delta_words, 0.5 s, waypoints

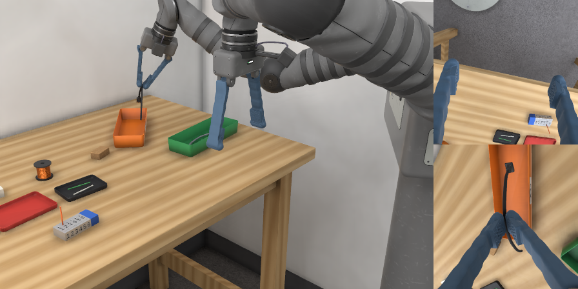R -219 430 1436, -40 91 14, 91 38 18, 2. L 40 361 885, 0 100 0, -62 0 -78, 124. Camera 601, 0 40 92, 100 0 0

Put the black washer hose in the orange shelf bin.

R left 24 down 4 away 24 cw 4 tipleft 3 close 2 L near 1 tipaway 0
